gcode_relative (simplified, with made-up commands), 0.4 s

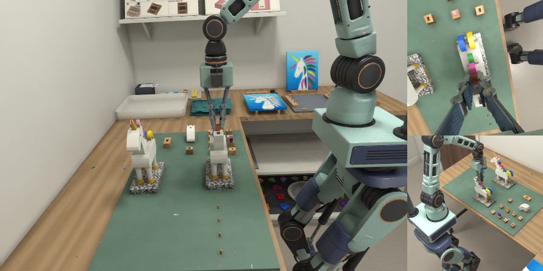R 438 10 213, 0 0 -100, -100 -1 0, 11. Base. Camera 453 825 547, 3 -91 -42, -100 -2 -4

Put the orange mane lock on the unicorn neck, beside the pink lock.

G91 G1 X0.9 Y-0.2 Z-7.5 A0.0 B0.0 C0.0 S7.5
